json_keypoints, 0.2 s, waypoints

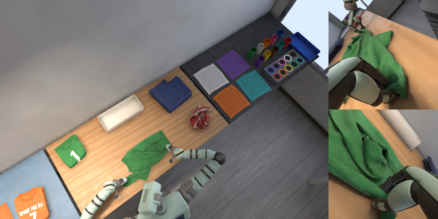R 483 -283 794, 1 0 -100, 99 15 1, 6, tips 13 30 105, 18 48 106, 3 50 105. L 432 136 794, 0 -1 -100, -17 99 -1, 7, tips 13 -28 105, 18 -46 106, 3 -48 105. Base. Camera 167 56 2662, 31 -24 -92, -50 -86 5
{"right": {"points": [481.4, -282.9, 913.5, 469.8, -285.2, 793.4, 495.3, -281.4, 793.7], "thumb": [12.9, 30.5, 105.0], "index": [17.7, 48.1, 105.7], "middle": [3.4, 49.6, 105.3]}, "left": {"points": [431.4, 136.6, 913.9, 429.3, 148.7, 793.8, 433.8, 122.4, 794.0], "thumb": [12.9, -27.6, 104.7], "index": [18.0, -45.8, 106.3], "middle": [3.5, -47.9, 105.3]}, "base": [0.0, 0.0, 0.000]}

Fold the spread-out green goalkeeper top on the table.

{"right": {"points": [483.1, -282.7, 910.0, 473.5, -284.8, 790.0, 493.3, -281.9, 790.0], "thumb": [12.9, 36.4, 105.1], "index": [17.7, 48.7, 105.3], "middle": [3.4, 44.7, 105.3]}, "left": {"points": [431.7, 135.9, 912.2, 430.2, 145.3, 792.2, 433.5, 125.2, 792.3], "thumb": [12.9, -32.6, 104.7], "index": [18.0, -39.0, 104.7], "middle": [3.5, -42.9, 105.3]}, "base": [0.0, 0.1, 0.000]}
